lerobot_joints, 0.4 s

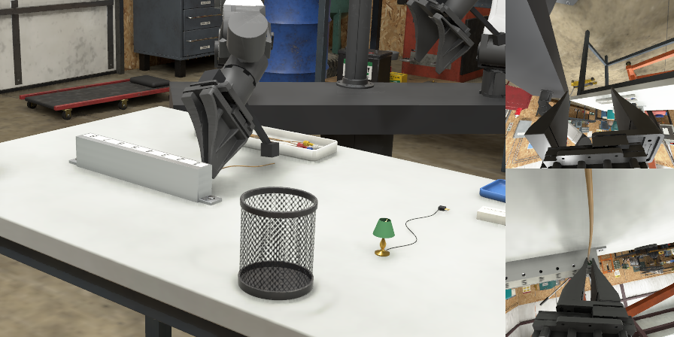R joints -4 57 56 14 115 35, 715 -398 30, 69 -47 -55, 68 69 26, 8. L joints 37 -8 118 43 61 -31, 269 68 110, 4 -62 -78, 97 21 -13, 75. Camera 1857 -494 389, -95 13 -30, 13 99 3
{"right_j1.pos": -4.3, "right_j2.pos": 57.3, "right_j3.pos": 55.6, "right_j4.pos": 14.1, "right_j5.pos": 114.8, "right_j6.pos": 35.4, "right_grip.pos": 10, "left_j1.pos": 36.6, "left_j2.pos": -8.3, "left_j3.pos": 117.9, "left_j4.pos": 43.1, "left_j5.pos": 61.4, "left_j6.pos": -31.5, "left_grip.pos": 100}

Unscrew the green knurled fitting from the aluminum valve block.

{"right_j1.pos": -4.3, "right_j2.pos": 57.3, "right_j3.pos": 55.6, "right_j4.pos": 14.1, "right_j5.pos": 114.8, "right_j6.pos": 35.4, "right_grip.pos": 4, "left_j1.pos": 36.6, "left_j2.pos": -8.3, "left_j3.pos": 117.9, "left_j4.pos": 43.1, "left_j5.pos": 61.4, "left_j6.pos": -31.5, "left_grip.pos": 100}
